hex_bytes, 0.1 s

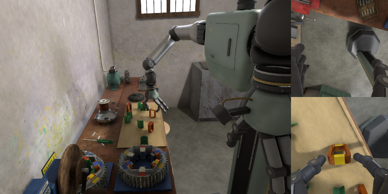R 23 578 1182, 3 100 -1, 89 -3 -45, 54, tips 0 -37 145, 23 103 129, 0 35 147, -23 102 129. L 187 249 268, 0 100 0, -16 0 99, 126, tips 0 76 145, 23 -74 147, 0 -74 147, -23 -74 147. Base. Camera 649, -2 38 93, 100 4 0

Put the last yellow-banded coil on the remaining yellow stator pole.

7FE80680A800800800A128008268008008008008007DA800800800800800800800800800800000800800800800800800800800800800800800800800800
